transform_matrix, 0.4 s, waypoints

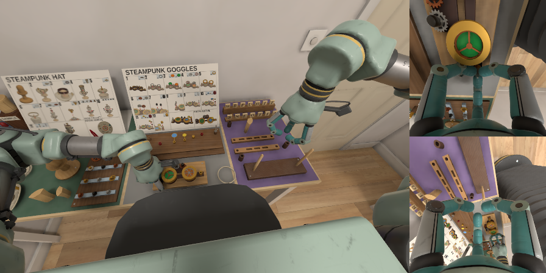R 344 -290 1035, 0 0 -100, -67 74 0, 16, tips 0 -16 132, 14 8 132, -14 8 133. L 338 142 834, 0 0 -100, -85 -53 0, 6, tips 0 11 132, 10 -5 133, -9 -5 133. Base. Head -8 52. Camera 100 -11 1390, 61 -9 -79, -14 -99 0
right matrix: -0.745 -0.667 0.000 0.344 -0.667 0.745 0.004 -0.290 -0.003 0.003 -1.000 1.035; gripper: 0.016; thumb: 0.000 -0.016 0.132; index: 0.014 0.008 0.132; middle: -0.014 0.008 0.133
left matrix: 0.526 -0.850 -0.002 0.338 -0.850 -0.526 -0.001 0.142 0.000 0.003 -1.000 0.834; gripper: 0.006; thumb: 0.000 0.011 0.132; index: 0.010 -0.005 0.133; middle: -0.009 -0.005 0.133
base: 0.000 0.000 0.000
head: -0.140 0.907

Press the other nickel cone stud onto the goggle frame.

right matrix: -0.748 -0.664 0.000 0.352 -0.664 0.748 0.005 -0.283 -0.003 0.004 -1.000 1.034; gripper: 0.019; thumb: 0.000 -0.018 0.132; index: 0.016 0.009 0.132; middle: -0.015 0.009 0.133
left matrix: 0.526 -0.851 -0.002 0.338 -0.851 -0.526 -0.002 0.142 0.000 0.003 -1.000 0.834; gripper: 0.000; thumb: 0.000 0.008 0.131; index: 0.005 -0.004 0.129; middle: -0.005 -0.003 0.130
